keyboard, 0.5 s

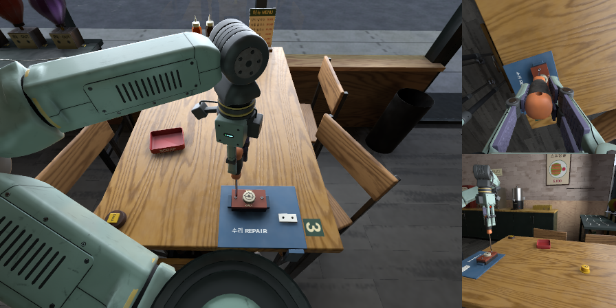R 10 387 306, 0 100 0, 32 0 95, 31. Base. Head 0 50. Camera 597, 0 77 64, 100 0 0

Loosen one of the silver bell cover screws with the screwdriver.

> d1 w2 e62 x9
